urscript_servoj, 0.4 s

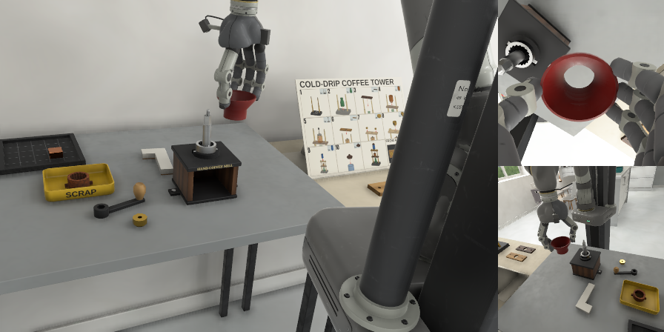R joints -33 19 -11 94 -19 78 37, 560 226 213, 3 0 -100, 80 -60 2, 84, tips 0 -56 176, 30 41 178, 0 51 178, -30 43 178. Torso joints 668. Camera -400 409 491, 88 -21 -43, -19 -98 9
servoj([-0.5782, 0.3386, -0.1836, 1.6357, -0.3327, 1.3590, 0.6445])
rq_move(115)
set_thumb([0.000, -0.056, 0.176])
set_index([0.030, 0.041, 0.178])
set_middle([0.000, 0.051, 0.178])
set_ring([-0.030, 0.043, 0.178])
set_torso([0.668])

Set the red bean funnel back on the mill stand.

servoj([-0.6912, 0.2418, -0.1408, 1.6255, -0.4092, 1.4886, 0.7597])
rq_move(139)
set_thumb([0.000, -0.042, 0.175])
set_index([0.030, 0.037, 0.177])
set_middle([0.000, 0.036, 0.177])
set_ring([-0.030, 0.037, 0.177])
